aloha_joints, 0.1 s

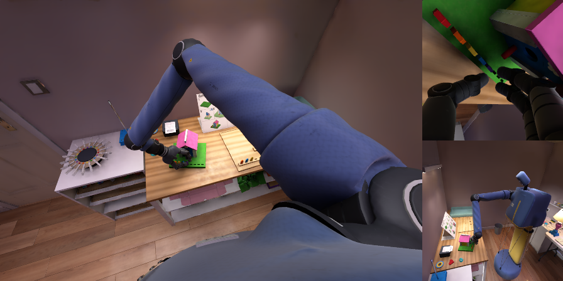R joints 92 -4 -138 89 -76 5 -115, 671 -79 82, -1 -56 -83, 46 -74 49, 12, tips 0 -18 176, 15 17 178, -15 16 178. Torso joints 859. Base. Head -22 50. Camera 131 -31 910, 59 -24 -77, -37 -93 0
[1.607, -0.078, -2.409, 1.556, -1.323, 0.087, -2.014, 0.08, 0.000, -0.018, 0.176, 0.015, 0.017, 0.178, -0.015, 0.016, 0.178, 0.859, 0.000, 0.000, 0.000, -0.382, 0.872]

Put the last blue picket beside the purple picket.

[1.659, -0.026, -2.407, 1.683, -1.314, 0.068, -1.983, 0.08, 0.000, -0.019, 0.176, 0.015, 0.016, 0.177, -0.015, 0.016, 0.178, 0.857, 0.000, 0.000, -0.001, -0.382, 0.871]
